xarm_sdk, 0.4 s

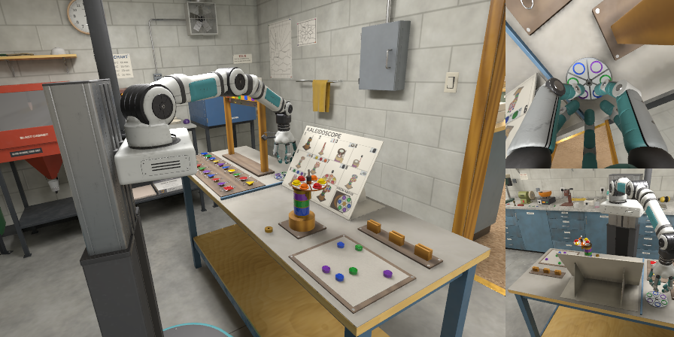R 631 460 85, 0 0 -100, 95 31 0, 36, tips 0 -26 146, 25 -8 147, 15 21 147, -16 21 146, -24 -8 147. Base. Camera 121 -896 535, 23 92 -32, 96 -26 -6
arm.set_servo_cartesian([631.1, 460.3, 84.8, -179.8, 0.2, 108.0])
arm.set_gripper_position(194)
arm.move_thumb(0.0, -26.3, 146.2)
arm.move_index(24.8, -8.1, 146.7)
arm.move_middle(15.2, 20.8, 146.6)
arm.move_ring(-15.5, 20.8, 146.3)
arm.move_little(-24.4, -8.1, 146.8)
base.move(0.0, 0.0, 0.0)

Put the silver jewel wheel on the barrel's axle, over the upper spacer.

arm.set_servo_cartesian([630.7, 458.9, 67.0, -180.1, -0.1, 108.0])
arm.set_gripper_position(172)
arm.move_thumb(0.0, -24.2, 145.7)
arm.move_index(21.1, -7.0, 145.7)
arm.move_middle(12.6, 17.6, 145.6)
arm.move_ring(-13.4, 18.7, 145.3)
arm.move_little(-20.7, -6.6, 145.8)
